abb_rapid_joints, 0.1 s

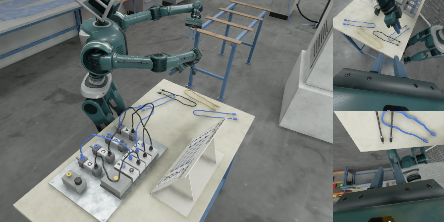R joints 93 5 -104 55 137 -96 66, 442 16 178, -61 21 -76, -31 -95 0, 29. L joints 95 39 -77 50 127 -104 -82, 554 236 326, -18 -66 -73, -97 26 1, 28. Torso joints 450. Base. Camera 388 -1341 1038, 2 75 -66, 100 3 6
T_ROB_R: MoveAbsJ [92.7,5.1,-104.4,55.3,137.5,-96.4,66.0], vmax, fine, tool0;
T_ROB_R: g_MoveTo 28.7;
T_ROB_L: MoveAbsJ [95.1,38.6,-77.0,49.6,127.4,-104.1,-82.2], vmax, fine, tool0;
T_ROB_L: g_MoveTo 28.4;
Set_torso [450.1];
Set_base [0.0,0.0,0.0];

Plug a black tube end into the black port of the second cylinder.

T_ROB_R: MoveAbsJ [83.5,2.6,-105.2,46.4,139.0,-94.4,63.0], vmax, fine, tool0;
T_ROB_L: MoveAbsJ [95.0,38.7,-77.0,49.8,127.4,-104.0,-82.3], vmax, fine, tool0;
Set_torso [451.3];
Set_base [-0.1,-0.2,0.0];
